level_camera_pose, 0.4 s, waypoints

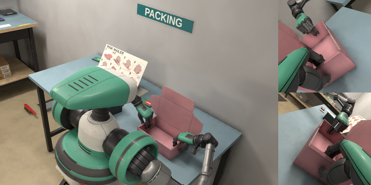R 274 1008 1033, -19 96 22, -70 -29 65, 9, tips 16 36 122, 23 60 124, 6 60 124, -10 44 57, -22 42 51. L 102 1013 1209, 18 98 -8, -69 18 70, 4, tips 16 -38 123, 24 -56 125, 6 -57 124, -10 -44 56, -22 -42 51. Base. Camera 1911, 3 54 84, 100 -6 0
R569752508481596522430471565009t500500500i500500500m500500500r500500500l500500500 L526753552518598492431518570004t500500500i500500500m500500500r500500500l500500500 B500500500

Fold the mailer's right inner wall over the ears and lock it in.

R569758508478595522431469566000t501507498i499496499m500497499r500499499 L526756552516598491431518570000t503473488i497512495m499512493
